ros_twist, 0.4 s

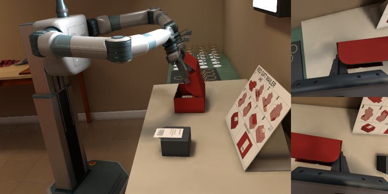R 704 7 178, 36 3 -93, 9 -100 0, 2. L 684 224 178, 36 4 -93, 11 -99 0, 2. Base. Camera 949 -1344 632, -31 88 -36, 95 29 -11

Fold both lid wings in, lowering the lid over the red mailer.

right_twist: {linear: {x: -0.051, y: -0.004, z: -0.064}, angular: {x: 0.06, y: -0.67, z: -0.03}}
right_gripper: {position: 0.000}
left_twist: {linear: {x: -0.050, y: -0.007, z: -0.065}, angular: {x: 0.06, y: -0.69, z: 0.02}}
left_gripper: {position: 0.000}
cmd_vel: {linear: {x: 0.000, y: 0.000}, angular: {z: 0.000}}
